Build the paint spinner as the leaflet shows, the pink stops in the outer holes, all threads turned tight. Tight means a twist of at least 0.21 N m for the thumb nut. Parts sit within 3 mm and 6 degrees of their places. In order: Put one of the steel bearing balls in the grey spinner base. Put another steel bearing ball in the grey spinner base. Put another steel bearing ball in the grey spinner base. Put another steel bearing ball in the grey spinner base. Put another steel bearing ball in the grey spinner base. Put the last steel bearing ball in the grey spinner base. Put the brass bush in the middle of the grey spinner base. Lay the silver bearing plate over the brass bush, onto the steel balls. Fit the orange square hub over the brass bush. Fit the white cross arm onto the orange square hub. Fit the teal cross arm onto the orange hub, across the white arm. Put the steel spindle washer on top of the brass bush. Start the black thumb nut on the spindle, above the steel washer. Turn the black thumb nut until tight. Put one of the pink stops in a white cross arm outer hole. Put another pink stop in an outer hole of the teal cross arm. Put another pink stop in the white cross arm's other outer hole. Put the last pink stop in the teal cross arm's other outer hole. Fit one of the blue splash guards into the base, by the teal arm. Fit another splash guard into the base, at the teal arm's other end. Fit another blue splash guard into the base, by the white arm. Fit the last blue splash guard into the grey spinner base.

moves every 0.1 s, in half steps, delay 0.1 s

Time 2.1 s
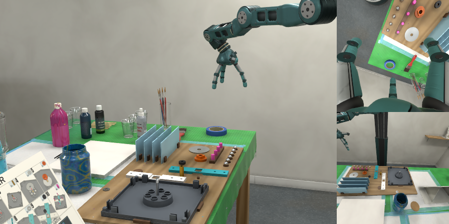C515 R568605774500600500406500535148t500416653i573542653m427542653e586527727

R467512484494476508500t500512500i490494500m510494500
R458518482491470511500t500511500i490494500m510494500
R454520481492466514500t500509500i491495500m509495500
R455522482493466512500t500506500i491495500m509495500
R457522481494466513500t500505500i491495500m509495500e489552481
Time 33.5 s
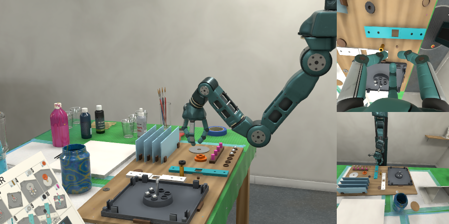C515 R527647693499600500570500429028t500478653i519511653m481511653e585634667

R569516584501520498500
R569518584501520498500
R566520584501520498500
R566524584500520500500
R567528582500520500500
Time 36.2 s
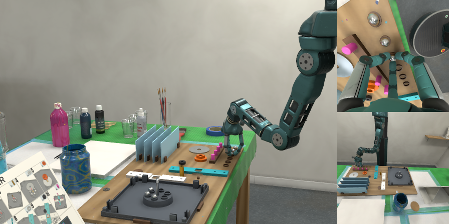C515 R571681748500600500532500405016t500484653i514508654m486508654e614643680

R493456492500498500500t500510494i486492491m514492491
R481436472500494500500i487493492
R467426448500490500500i488493493m512493493
R458430431500486500500t500509496
R451440420498482499500
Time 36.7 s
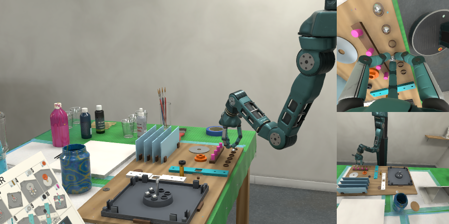C515 R567668742500600501536501407013t500485652i513507652m487507652e611642681

R447450416497482500500
R445456415497482500500
R445462412498482499500
R445466409500480500500
R443468408499480502500
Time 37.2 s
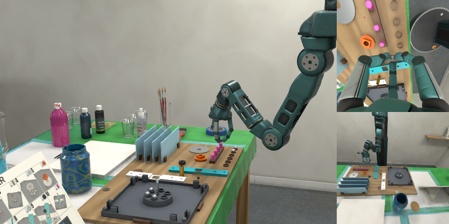C515 R553655720500600501551500414013t500484652i513507652m487507652e603641676

R443470408497480500500
R443474408498480499500
R442478410500482500500
R443480408499482502500
R443482408497480500500
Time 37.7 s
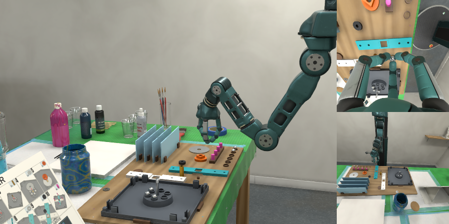C515 R538648695500600501566501425013t500484652i513507652m487507652e593638668

R443484408498480499500
R442486407500480500500
R442490407499480502500
R442492407499480502500
R442494407500480500500
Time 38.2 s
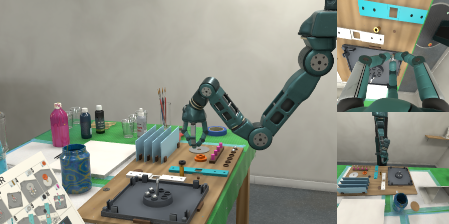C515 R522644670500600500578500438013t500484652i513507652m487507652e583633657

R442496407499480502500
R443502405499480502500
R443506405499480502500
R443512408499480502500
R443522411499480502500
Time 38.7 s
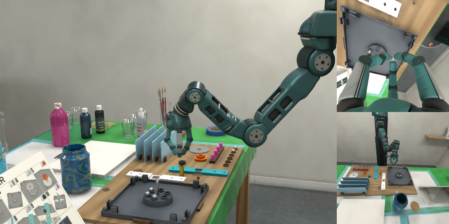C515 R507644645500600500588500453013t500484652i513507652m487507652e574625646

R447536413499482502500
R452552423499484502500
R466574450499490502500
R483588476499494502500
R495588493
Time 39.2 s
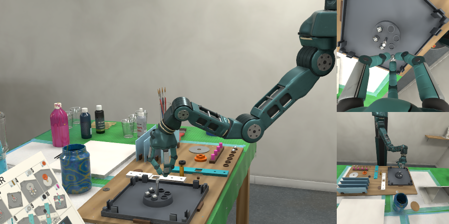C515 R494655624501600500594499467013t500484652i513507652m487507652e570619637

R500574500
R500552503
R500532503
R500514503
R502504501
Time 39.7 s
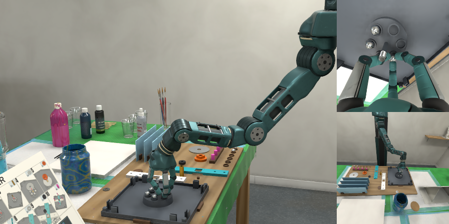C515 R493672623500600500595500468013t500484652i513507652m487507652e573621637

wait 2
R500500500t500505498i494496497m506496497
R500502500t500499500i499500500m501500500
Ri501500500m499500500
R500496500t500498500i501501500m499501500
R500476500i502501499m498501499
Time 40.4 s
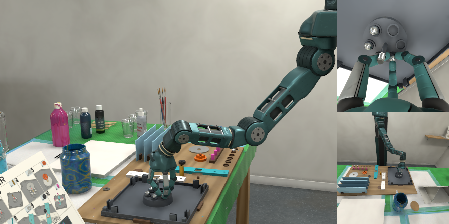C515 R493673623500600500595500468016t500483652i513508653m486508653e573622637

R500450500t500497500i502501500m498501500
R500424500t500496500i505503500m495503500
R503406505500502500500
R516408528501506498500
R530422552501512498500t500499500
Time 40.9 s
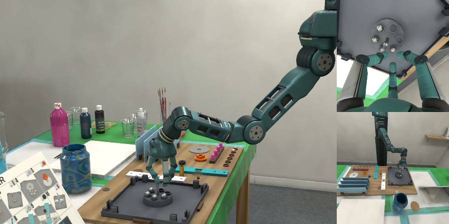C515 R494658624499600500595500468025t500479652i518510652m482510652e571620637

R544444574500516500500
R552460588500520500500
R557476595500520497500
R556484596500522497500
R558492598501522498500
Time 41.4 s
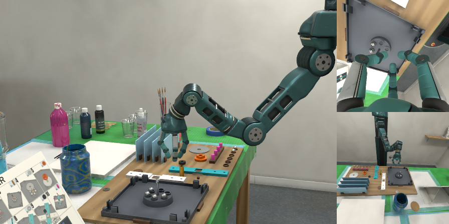C515 R505643643499600500589501454028t500478652i519511653m481511653e574625645

R558496598501522498500
R559500599501522498500
R558502598501522498500
R558506598500522497500
R557508595500522497500
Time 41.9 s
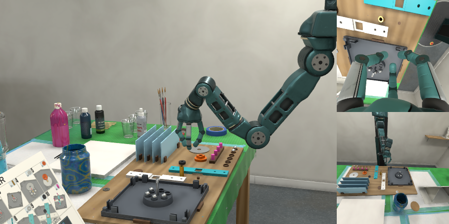C515 R520642669499600500578501437028t500478652i519511653m481511653e581632657

R557508595501520498500
R557510595501520498500
R557514595501522498500
R557516595501522498500
R556518594502520501500
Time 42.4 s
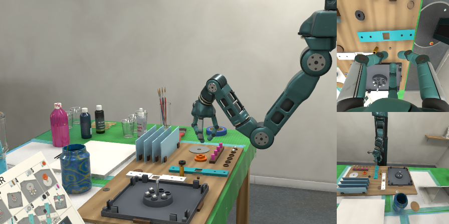C515 R534644692500600499566499425028t500478652i519511653m481511653e590636668

R556518594502520501500
R557522595501522498500
R556524594501522498500
R554526592500520500500
R554530592500520500500
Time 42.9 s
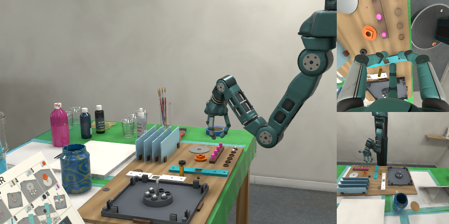C515 R550650717500600499549500413028t500478652i519511653m481511653e599638678

R555534591503520500500
R555538591503520500500
R552542588503520500500
R550548584501520498500
R547560576500518500500
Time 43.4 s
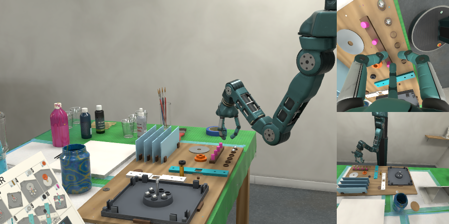C515 R564659741500600499532499405028t500478652i519511653m481511653e607639685

R539570567502514501500
R525568543503510500500
R511558519
R502544504
R500530500
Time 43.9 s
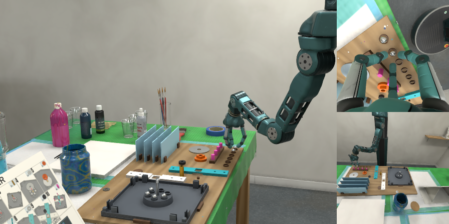C515 R574676758500600499520499402028t500478652i519511653m481511653e611639688

R500514500
R500506500
hold
hold
Rt500502500i497498500m503498500
